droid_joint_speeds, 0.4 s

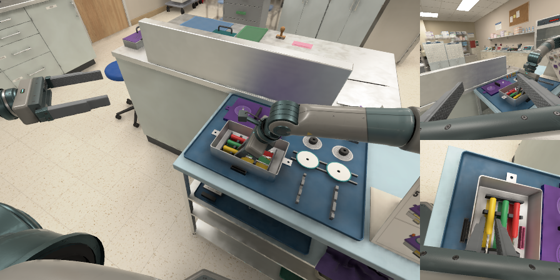R joints 84 21 -102 108 -112 58 13, 568 64 37, 19 36 -91, 98 -17 13, 23. L joints -24 48 53 124 122 -58 139, 448 437 306, 72 -69 -7, -69 -72 4, 128. Torso joints 757. Base. Camera 128 28 599, 62 21 -76, 32 -95 0

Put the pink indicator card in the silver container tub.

[0.11, 0.04, 0.05, 0.05, 0.11, 0.06, 0.04, 0.82, 0.00, 0.00, 0.00, 0.00, 0.00, 0.00, -0.01, 0.00, 0.003, 0.000, 0.000, 0.000]
